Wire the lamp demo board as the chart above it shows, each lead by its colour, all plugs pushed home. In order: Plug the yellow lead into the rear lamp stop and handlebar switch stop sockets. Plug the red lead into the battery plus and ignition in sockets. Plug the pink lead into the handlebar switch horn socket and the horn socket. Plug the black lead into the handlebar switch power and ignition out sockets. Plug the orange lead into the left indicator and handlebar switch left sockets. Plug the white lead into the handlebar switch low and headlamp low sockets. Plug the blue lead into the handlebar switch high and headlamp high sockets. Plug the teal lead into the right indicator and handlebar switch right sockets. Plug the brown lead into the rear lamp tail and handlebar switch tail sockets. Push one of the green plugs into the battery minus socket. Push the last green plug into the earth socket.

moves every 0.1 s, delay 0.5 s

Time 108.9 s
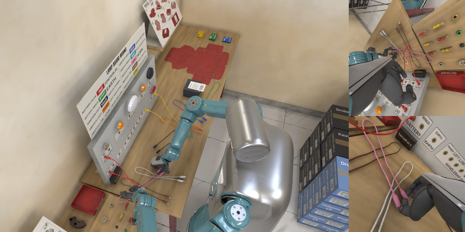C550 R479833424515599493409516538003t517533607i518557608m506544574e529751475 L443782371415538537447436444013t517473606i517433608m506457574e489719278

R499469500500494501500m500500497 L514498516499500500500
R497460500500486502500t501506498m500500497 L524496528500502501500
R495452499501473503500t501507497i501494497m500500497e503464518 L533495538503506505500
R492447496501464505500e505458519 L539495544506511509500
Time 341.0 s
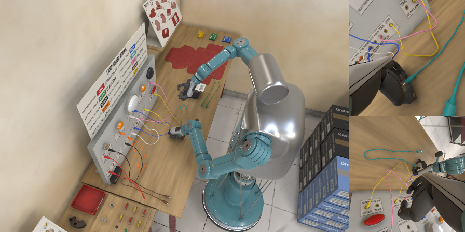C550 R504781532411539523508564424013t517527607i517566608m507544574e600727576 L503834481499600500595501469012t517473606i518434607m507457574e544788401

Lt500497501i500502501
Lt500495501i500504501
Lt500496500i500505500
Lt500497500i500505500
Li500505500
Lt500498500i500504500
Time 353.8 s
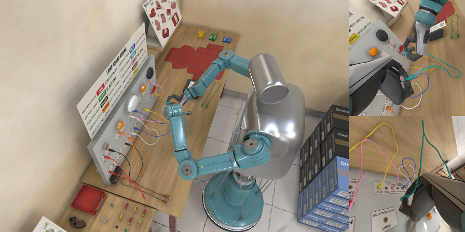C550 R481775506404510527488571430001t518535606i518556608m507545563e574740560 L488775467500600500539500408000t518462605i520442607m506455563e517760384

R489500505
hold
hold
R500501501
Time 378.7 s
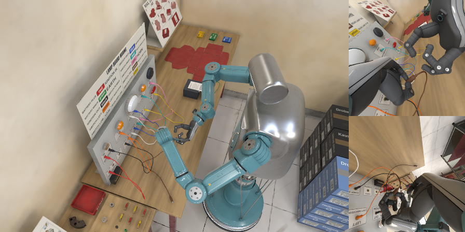C550 R498773443402499480513571430013t518527606i517567608m506544574e556743536 L486783441500600501519501402001t517465606i519444608m506455563e524763363

R490503498
hold
R499500500
hold
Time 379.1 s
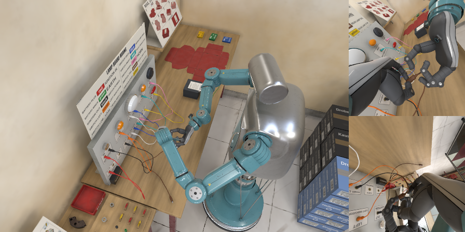C550 R490780441402491481507571430013t518527606i517567608m506544574e557752532 L486783441500600501519501402000t518465606i520444608m506455563e524763363

hold
Rt500505500i501495500
hold
Ri500495500
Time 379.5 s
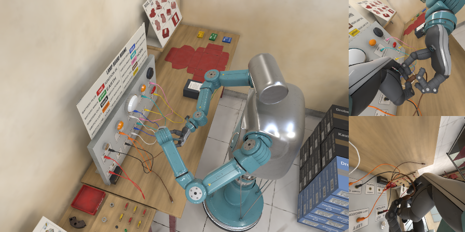C550 R488781440402491481507570429013t518527606i517567608m506544574e557752531 L486783441500600501519501402000t518465606i520444608m506455563e524763363

Ri500495500
Rt500501500i500495500
Rt500502500i501495500
Rt500503500i501495500
Rt500499500i500499500
Rt501506496i501494496m500500498
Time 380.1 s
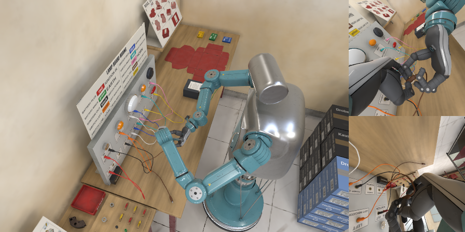C550 R488781440402491481507570429006t518532606i518562608m506544574e557752531 L486783441500600501519501402000t518465606i520444608m506455563e524763363

Rt502513492i503487491m500500497
Rt503519489i504483488m500500497
Rt502517490m500500497
Rt502519490i504482488m500500497
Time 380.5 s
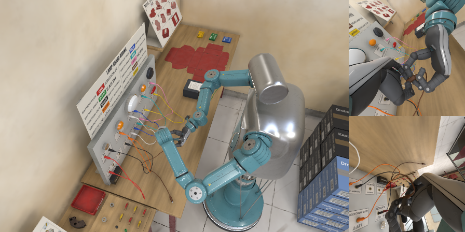C550 R488781440402491481507570429003t517533607i519557609m506544574e557752531 L486783441500600501519501402000t518465606i520444608m506455563e524763363

Rm500500497
Rm500500497
hold
Rt502518489i504481487m500500497
Lt500497499i500504498
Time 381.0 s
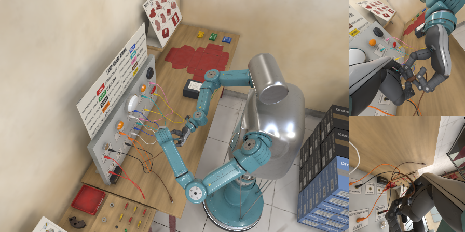C550 R488781440402491481507570429001t518535606i519557608m506544570e557752531 L486783441500600501519501402000t518465606i520444608m506455563e524763363

Rm500500497 Lt500501500i500500501
Li500499500
Lt500502500i500498500
Ri504481486m500501498 Lt500502500i500497499
Lt500503500
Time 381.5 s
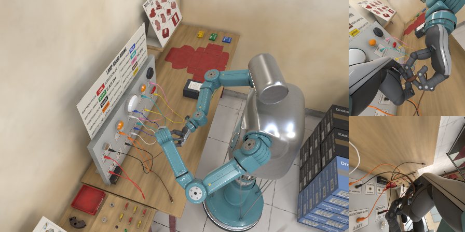C550 R488781440402491481507570429000t518535606i519557608m507544565e557752531 L486783441500600501519501402001t518465606i520444608m506455563e524763363

Lt500507500i499492500m500501504
Lt500505500m500502507
Lt499502500i498495500m500502508
Lm500500506
L500499500t500499500m500499505
hold
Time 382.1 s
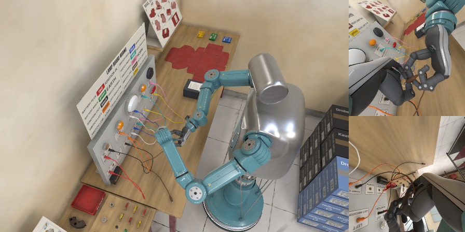C550 R488781440402491481507570429001t518535606i519556609m507545562e557752531 L486783441500600501519501402006t518469606i520440607m506455563e524763363

L499492499
L499479498
R505500501 L495473488499498500500
R514501503 L487477473499495500500
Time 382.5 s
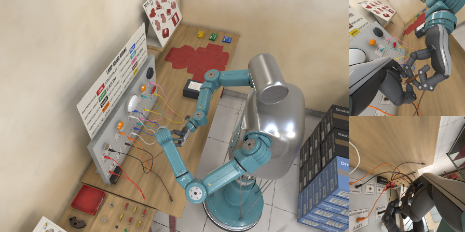C550 R488781440402491481507570429001t518535606i519556609m507545562e557752531 L486783441500600501519501402012t517472606i518434607m506457571e524763363

R512503500501500499500 L482490459500488500500
R500504494501500497500 L483507449500478500500
R488504489501500495500 L488520444500469500500
R481504489501500494500 L495525443500463501500
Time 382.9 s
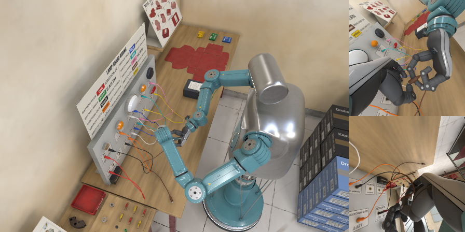C550 R488780440402491481507570429001t518535606i519556609m507545562e557752531 L485777441500600501519501402012t517472606i517434607m506457574e522760362

R483502492501500495500 L505526444500461500500
L514526445499460500500
L520529450499460500500e543482462
L524535459500461500500e538488473
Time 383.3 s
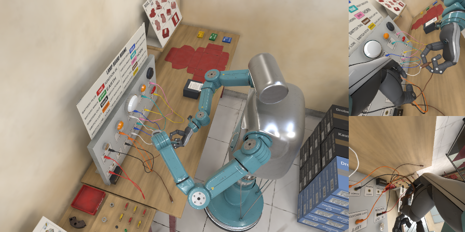C550 R490782439402494481509571430001t518535606i519556609m507545562e556751529 L479775422500600501543500410012t517472606i517434607m506457574e530758347

L527543466500461500500e532502485
L528548470500460500500e529520497
L524548473500461499500
L518546476499464499500
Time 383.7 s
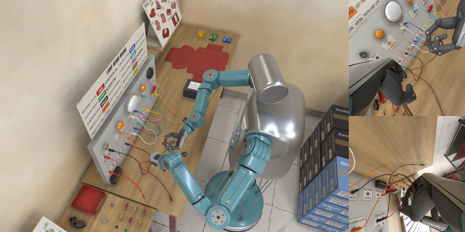C550 R485783437402500481513571431001t518535606i519556609m507545562e554748526 L482787397499600500586500449012t517472606i517434607m506457574e549752328

L512540481499472499500
R499500500 L506531486499482499500
L503521491499491499500
hold
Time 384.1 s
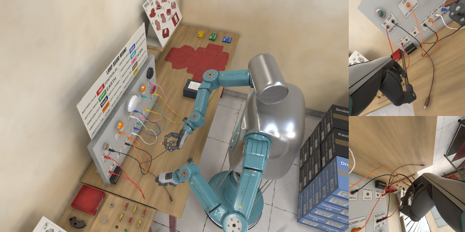C550 R485783437402500481513571431001t518535606i519556609m507545562e554748526 L493805383499600500600501504012t517472606i517434607m506457574e562758325

L501503500500499500500
hold
hold
L499510503
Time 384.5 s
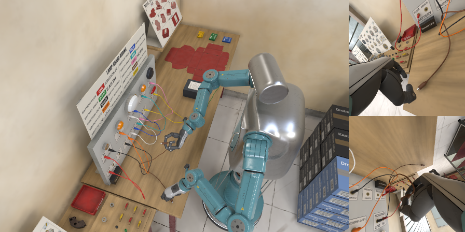C550 R485783437402500481513571431001t518535606i519556609m507545562e554748526 L497820376500600500592500539012t517472606i517434607m506457574e568768329

L498520505
L498526506
L499526505
L499521503501501500500
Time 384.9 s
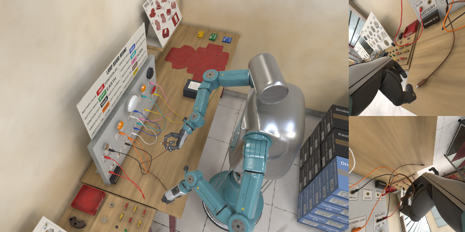C550 R485783437402500481513571431001t518535606i519556609m507545562e554748526 L497821375500600500592500540012t517472606i517434607m506457574e568769329

L500515500
L501508499500500500500
hold
hold
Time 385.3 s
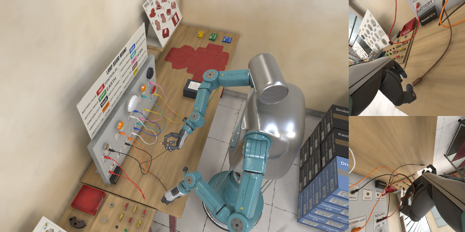C550 R485783437402500481513571431001t518535606i519556609m507545562e554748526 L496830377500600500592500540012t517472606i517434607m506457574e569775334

Lt500498501i500502501
Lt500495501i500504501
hold
Rt503518490i504481485 Li500505501
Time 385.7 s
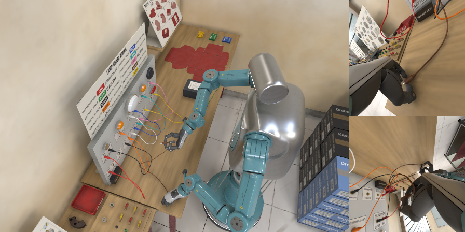C550 R485783437402500481513571431001t518535606i519556609m507545562e554748526 L496834378500600500592500540012t517472606i518434607m506457574e570776335

Lt500498500i500505500
L501503500
Lt500498500i500505500
Lt500498500
Lt500502500i500500501
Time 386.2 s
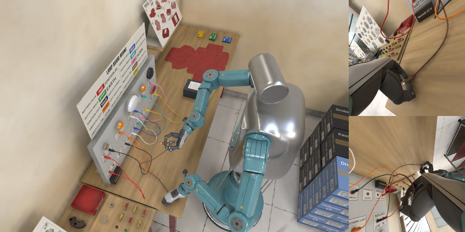C550 R485783437402500481513571431001t518535606i519556609m507545562e554748526 L496834378500600500592500540006t517468607i518438608m506457574e570776335

L501503500t501496497i501504497m500500499
Lt502490494i502509494m500500497
Lt502485492i503513492
Lt501487494i502512494m500500497e497497498
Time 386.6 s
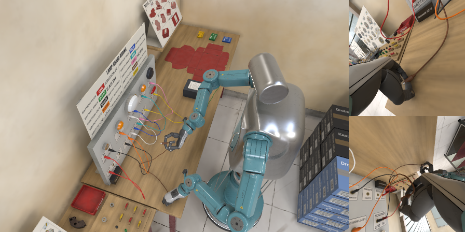C550 R485783437402500481513571431001t518535606i519556608m507545562e554748526 L496834378499600500592501540002t517466607i518442608m506457574e570776335

Lt501487494i502513494m500500497e489489493
Li502513494m500500497e482482489
Lm500500497e480479490
Lt503487493i500512493m500500497e480479492
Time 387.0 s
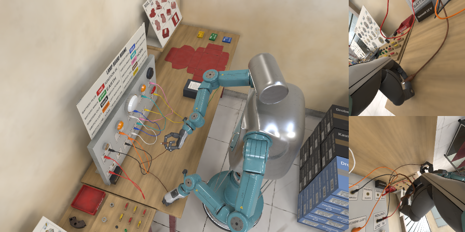C550 R485783437402500481513571431001t518535606i519556608m507545562e554748526 L496835377500600500592500540000t518464605i519443606m506456571e570776335

Le481480493
Lm500500497e482482495
Le484483496
L501495498
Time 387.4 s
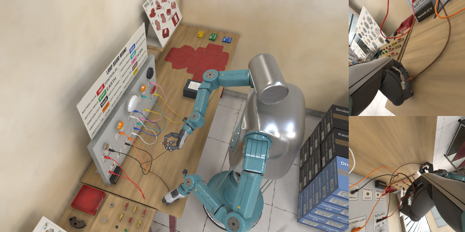C550 R485783437402500481513571431001t518535606i519556608m507545562e554748526 L496834378499600500592501540000t517464605i521444607m506456568e564769331

L501485498m500499498e493485495
L498471501500503500500
L495460503500508500500
R503499510 L491450504500519499500
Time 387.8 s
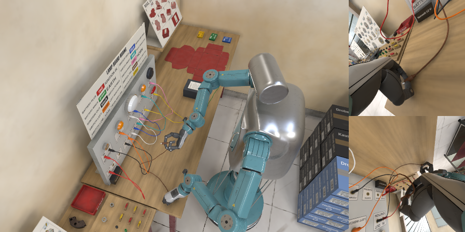C550 R485783437402500481513571431001t518535606i519556608m507545562e554748526 L496834378499600500592501540000t517464605i519444607m506456564e556762329

R506499524500501500500 L487443506500531499500
R510498538500503500500 L486439509500538499500
R513497548500505499500 L486438511500541499500
R514497555500507499500 L484446523501542500500
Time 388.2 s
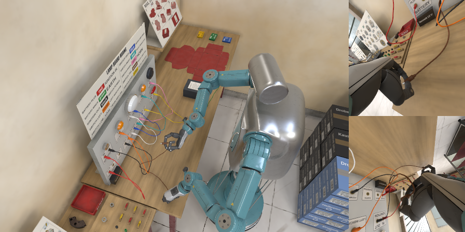C550 R485783437402500481513571431001t518535606i519556608m507545562e554748526 L495823378499600500594501535000t518464605i519444607m506455563e554753325

R514497558500508499500 L483458539501542500500
R514497558500508499500 L485475552501542500500
R514497559500509499500 L487490560501542500500
R514497559500509499500e535489536 L490498565500540500500
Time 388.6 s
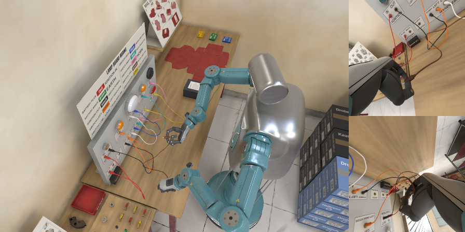C550 R489782452401500485511571430001t518535606i519556608m507545562e559747539 L490798381501600499599499483000t518464605i519444607m506455563e554728320

R515497559500509499500 L493499567500538500500
R515497559500508499500 L496499566500528501500
R515497558500508499500 L499500565500515501500
R513498558500509500500t502520488i504480486 L502500564500506501500
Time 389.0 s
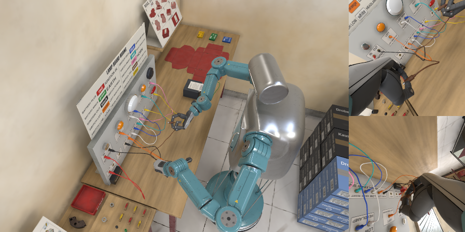C550 R495781477400502497503571429001t518535606i519556608m507545562e572745557 L483786402501600500570499429000t518464605i519444607m506455563e544746328

R510500559500509500500 L505499564
R499510554500509499500 L508499564e482503549
R485523546500509499500 L510499563501500500500
R471534534500508499500 L509500562
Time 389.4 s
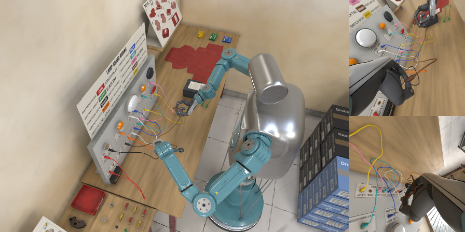C550 R501779503401504509496571429001t518535606i519556608m507545562e590740570 L481786430501600500536499407000t518464605i519444607m506455563e527759352

R463540522500507499500 L509500562
R459541516500506499500 L506500557
R457540514500504499500 L502500549
R457533513500503500500 L499500538e498490533
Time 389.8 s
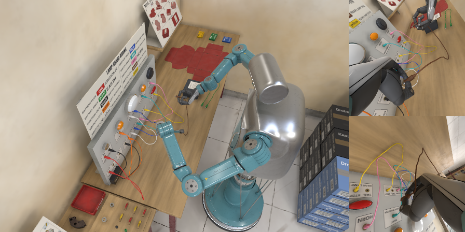C550 R501784527403504523487571430001t517535606i519556609m507545562e602739575 L484785458501600500534499406000t518464605i519444607m506455563e519761374

R458524513500501500500 L498500528e498489523
R465513511 L498500515
R473505508 L499500505
R484501504 L500500500
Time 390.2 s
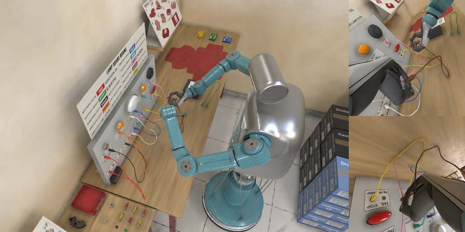C550 R484801536405505531482571432001t517535606i519556609m507545562e590749567 L487785483501600500534499406000t518464605i519444607m506455563e517759396

Rt503518490i504482488
Rt502514493i503486491m500501499
Rt501510495i502489494
hold
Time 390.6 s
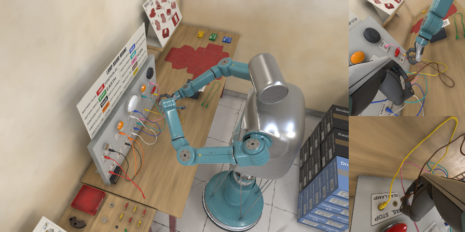C550 R469808541405505531481571432001t517535606i519556609m507545562e579753559 L486785491501600500534500406000t518464605i519444607m506455563e516756402

Rm500500501
hold
hold
Rt501511494i502488493
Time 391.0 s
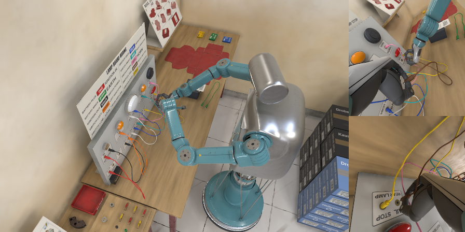C550 R467808541405505532481571432001t517535607i518556609m506546562e578753558 L486785491500600500534500406000t518464605i519444607m506455563e516756402

R499500500
R496500502500499500500t501512494 Lt502488494i503513492
R494501503500498500500
R494501503500498501500t503510495i494492495
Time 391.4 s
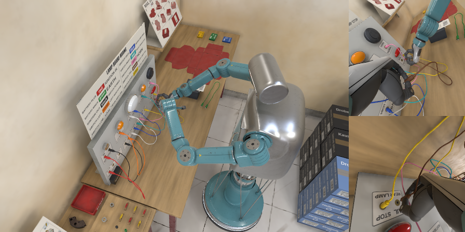C550 R467808541405505532481571432001t517535607i518556609m506546562e578753558 L486785491500600500534500406000t518464605i519444607m506455563e516756402

R494501502
R495500502500499500500i495491494
R495499502i499489493
R496500502
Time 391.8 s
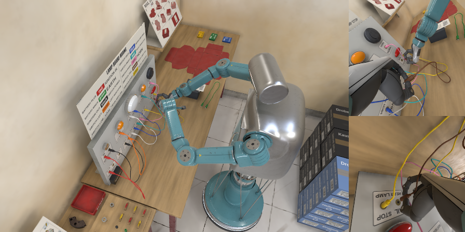C550 R466808542405505530482571432000t515535606i527554609m506546562e576752557 L486785491500600500534500406000t518464605i519444607m506455563e516756402

R496500502
R495500503t502513493i503486491
R494500503t502515492i503485490
R494500504t503517491i504483489
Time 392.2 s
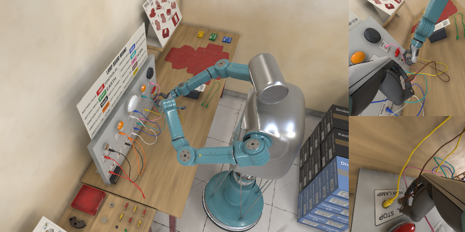C550 R464808543404505529483571431001t517535607i518556609m506546562e575752555 L486785491500600500534500406000t518464605i519444607m506455563e516756402

R493500505t503519489i504482487
R492500505t503521488i504480486
R491500505t504521488
R490500505
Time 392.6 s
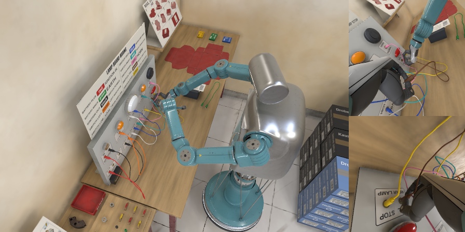C550 R463808543404505528483571431002t517535606i519556609m506546562e574752554 L487785491500600500534500406000t518464605i519444607m506455563e516756402

R492500505
R492500505
hold
hold
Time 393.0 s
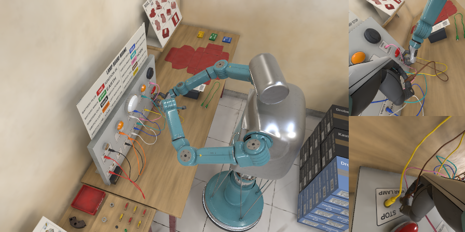C550 R461808544404505528483571431001t516535606i519556609m506546562e572752553 L487785490500600500534500406000t518464605i519444607m506455563e516756402

R495500503
R497500501
R498500500500502500500
R499500500500504499500
R498500499499504499500
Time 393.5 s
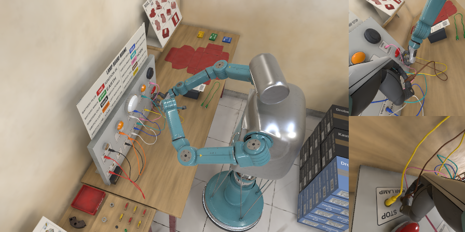C550 R461808544404505528483571431002t516534606i519556609m506546562e572752553 L487785490500600500534500406000t518464605i519444607m506455563e516756402

R498500499499504499500
hold
R497501500
R496501501
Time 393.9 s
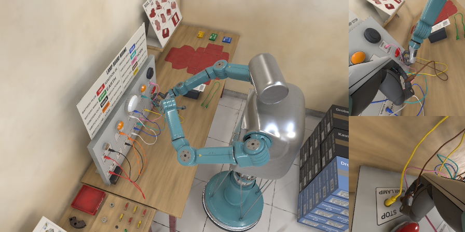C550 R461808544405506531482571432002t517534606i519556609m506546562e572752553 L486785491500600500534500406000t518464605i519444607m506455563e516756402

R494501502
R492501503
R490501504
R488501505
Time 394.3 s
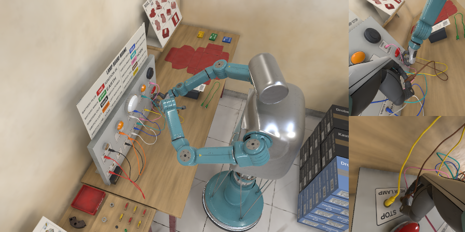C550 R461808544406507535480570432002t517534606i519556609m506546562e572751553 L487785491500600500534500406000t518464605i519444607m506455563e516756402

R487501506
R486501507
R486501507
hold
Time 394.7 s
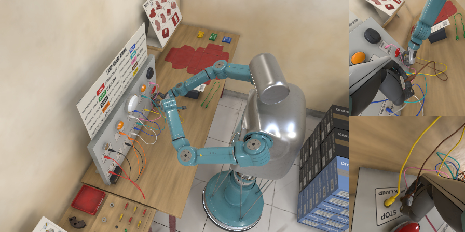C550 R461808544406507534480570432002t517534606i519556608m506546562e571751552 L487785490500600500534500406000t518464605i519444607m506455563e516756402

hold
hold
R490502506 Li503513491
hold
